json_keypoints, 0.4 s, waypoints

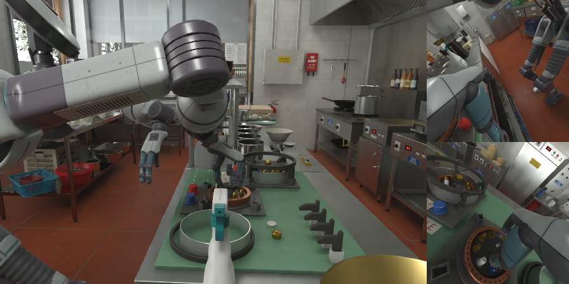R 678 152 84, 0 1 -100, 99 -12 0, 29, tips 21 24 153, 22 91 155, 9 55 79. L 387 260 87, 0 0 -100, 12 99 0, 119, tips 21 37 138, 30 -151 138, 6 -152 139. Camera 530 -848 466, 8 97 -22, 100 -9 1
{"right": {"points": [678.3, 151.3, 203.9, 654.1, 155.4, 84.0, 702.3, 149.5, 83.9], "thumb": [21.4, 24.0, 153.0], "index": [22.1, 90.6, 154.6], "middle": [8.5, 55.2, 78.8]}, "left": {"points": [387.5, 260.4, 207.3, 395.2, 329.1, 87.0, 378.6, 191.1, 87.5], "thumb": [20.9, 37.4, 138.0], "index": [29.7, -151.4, 138.0], "middle": [6.3, -152.5, 138.8]}}

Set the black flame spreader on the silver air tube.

{"right": {"points": [678.9, 150.0, 224.1, 653.8, 154.2, 104.1, 703.5, 148.1, 104.0], "thumb": [21.4, 22.9, 153.0], "index": [22.1, 91.7, 154.6], "middle": [8.5, 55.2, 78.7]}, "left": {"points": [387.5, 260.5, 207.2, 395.3, 329.1, 87.0, 378.7, 191.1, 87.5], "thumb": [21.0, 37.5, 137.9], "index": [29.7, -151.4, 137.9], "middle": [6.3, -153.0, 138.5]}}
